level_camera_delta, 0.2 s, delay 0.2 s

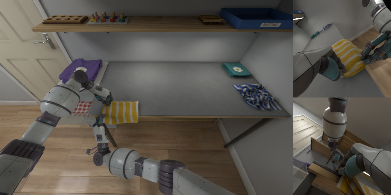R -302 679 422, -4 7 100, 0 -100 7, 0, tips 22 47 154, 30 62 155, 8 60 154. L -294 671 530, 2 100 -1, -100 2 -1, 0, tips 18 -55 151, 30 -58 153, 7 -62 153. Base. Head 0 49. Camera 1492, 0 75 66, 100 0 0

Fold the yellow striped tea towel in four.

R501493500t504541480i498473487m499490494 L501493500t508471485i499522488m500510495 B500500500 E500500
